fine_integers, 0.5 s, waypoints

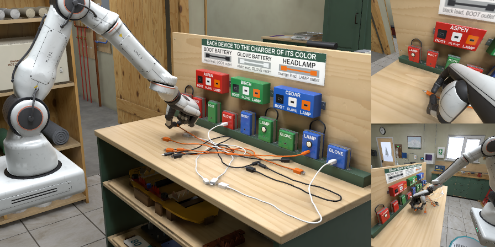R 663 87 36, 2 43 -90, 100 0 2, 0, tips 23 53 154, 26 78 157, 9 64 88, -14 60 79, -31 60 72. Base. Camera -276 -1300 570, 55 78 -30, 81 -58 -2
66348,8682,3579,-19823,-19831,-4700,0,2342,5295,15402,2600,7788,15694,936,6369,8785,-1409,5974,7899,-3130,6017,7159,0,0,0

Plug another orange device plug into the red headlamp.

67008,11288,7354,-23597,-16804,-5228,0,2825,7638,14099,3088,5472,14220,936,6424,8809,-1432,6067,7882,-3138,5930,7249,1,-8,1
